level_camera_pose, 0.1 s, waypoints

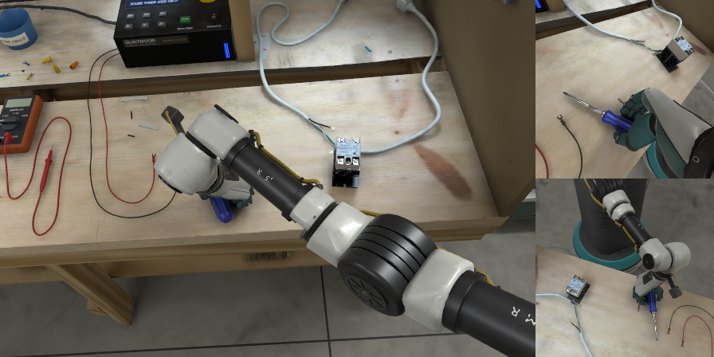R -139 746 442, -37 93 9, 85 29 44, 36, tips 15 21 124, 21 72 126, 4 72 126, -12 73 121, -28 74 109. Camera 770, -5 85 53, 100 6 0
R465686361463593509585529544036t500500500i500500500m500500500r500500500l500500500

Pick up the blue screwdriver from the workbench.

R465687360465593505584530545036r500501500
